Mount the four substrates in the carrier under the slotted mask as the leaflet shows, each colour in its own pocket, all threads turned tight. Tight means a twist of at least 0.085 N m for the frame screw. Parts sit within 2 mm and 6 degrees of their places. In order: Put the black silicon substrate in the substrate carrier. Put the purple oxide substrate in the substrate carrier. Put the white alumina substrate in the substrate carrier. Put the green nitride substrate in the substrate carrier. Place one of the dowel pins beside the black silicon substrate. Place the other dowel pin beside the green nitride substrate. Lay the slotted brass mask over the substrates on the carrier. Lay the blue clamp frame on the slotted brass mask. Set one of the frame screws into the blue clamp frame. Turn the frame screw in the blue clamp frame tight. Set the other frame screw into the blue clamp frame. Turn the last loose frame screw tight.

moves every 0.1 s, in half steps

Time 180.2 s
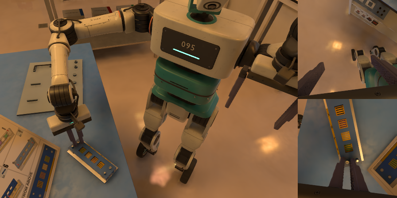C547 R445679352500600500416500446015e428604425 L583610340500600500414500551128e657551353

R500498500500456500500
R500496500500410500500e499488498
R500496500500394500500
R500494500500394500500
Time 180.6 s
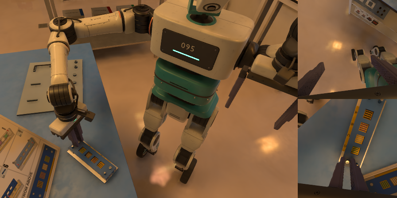C547 R445679352500600500465500406015e428602425 L583610340500600500414500551128e656552353

R500494500500394500500
R500496500500394500500
R500496500500394500500
R500496500500394500500
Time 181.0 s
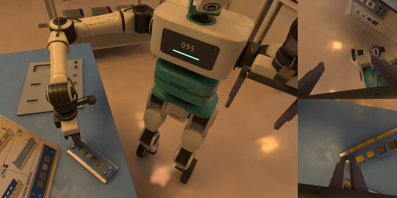C547 R445678352501600500544500410015e428602425 L583610340500600500414500551128e656552353

R499498498500394500500
R500500500500394500485e501492497
R500500500500394500500
R500500500498394501500
